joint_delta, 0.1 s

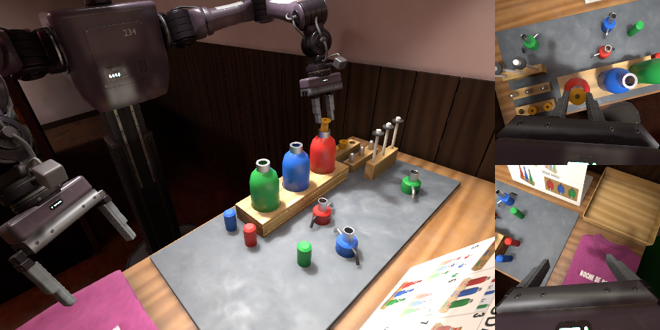R joints 115 49 -123 84 -50 14 -79, 646 -278 255, 39 22 -89, 48 -88 0, 110. L joints 111 68 -112 92 -70 6 -84, 551 390 237, 28 -9 -96, -32 -95 0, 31. Torso joints 784. Base. Camera 1024 -270 585, -68 51 -53, 64 76 -8

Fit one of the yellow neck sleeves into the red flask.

L478502496501526490499495 B500500500
